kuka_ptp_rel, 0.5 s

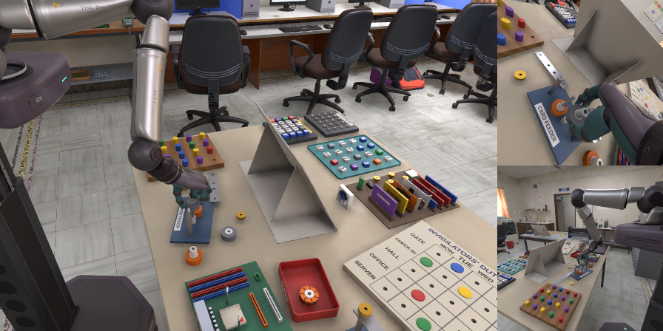R joints -26 87 -34 108 -37 -64 35, 460 23 93, -1 2 -100, 84 54 0, 37, tips 16 20 125, 24 73 126, 6 71 126, -10 43 56, -22 42 50. Torso joints 948. Camera 604 -729 749, 1 82 -57, 100 1 4

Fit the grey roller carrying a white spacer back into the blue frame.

PTP_REL {A1 0.90, A2 4.42, A3 1.60, A4 -4.18, A5 2.46, A6 0.62, A7 -1.06}
GRIP(21.5)
SET_thumb({thumb_x -1.1, thumb_y -0.8, thumb_z 0.0})
SET_middle({middle_x 0.1, middle_y 0.0, middle_z -1.2})
